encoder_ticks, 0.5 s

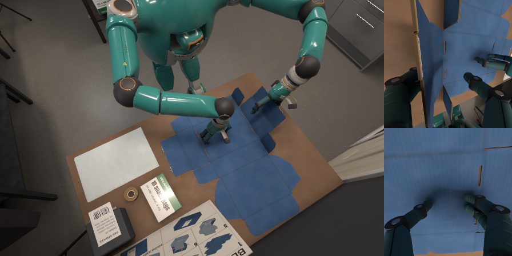R joints 108 42 -81 84 -91 82 -25, 551 -60 19, 2 -1 -100, 0 -100 1, 60, tips 0 -39 145, 12 38 146, -12 39 146. L joints 95 67 -62 94 -74 74 -45, 548 145 93, 1 -43 -90, -1 -90 43, 62, tips 0 39 146, 12 -40 146, -12 -40 146. Torso joints 398. Base. Camera 783 -288 808, -36 18 -92, 42 91 1
3275,2529,1129,3001,1016,2979,1766,60,0,-39,145,12,38,146,-12,39,146,3129,2810,1341,3112,1210,2885,1538,62,0,39,146,12,-40,146,-12,-40,146,398,0,0,2048

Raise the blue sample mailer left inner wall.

3257,2529,1121,3002,1002,2956,1764,60,0,-40,146,12,38,146,-12,35,149,3260,2752,1286,3089,1141,3040,1631,58,0,39,146,12,-36,147,-12,-36,147,397,0,0,2048
